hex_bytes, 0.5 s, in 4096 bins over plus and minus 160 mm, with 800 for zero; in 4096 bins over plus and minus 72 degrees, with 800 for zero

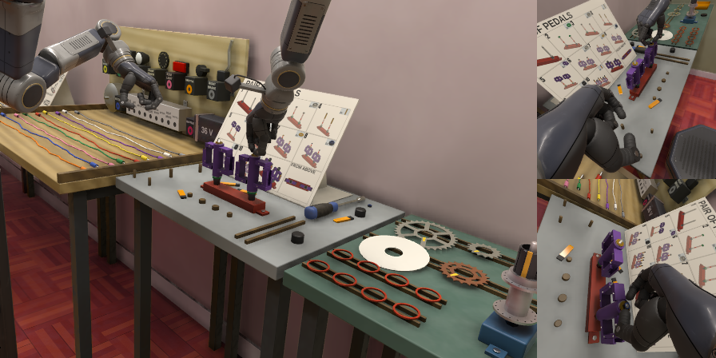R -7 259 992, 1 100 0, -32 0 95, 7, tips 17 31 106, 18 63 108, 6 44 74, -10 40 66, -21 39 60. L -318 212 1156, 3 88 -47, -100 0 -6, 14, tips 18 -27 106, 17 -67 108, 6 -44 74, -10 -40 66, -21 -39 60. Base. Camera 390, 3 30 95, 100 -9 0

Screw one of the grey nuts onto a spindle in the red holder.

82681C7FE7F97FE1E4ED2800800800800800800800800800800800800800800800800800800800800800DB7800800800800800800800800800800800800800800800800800800
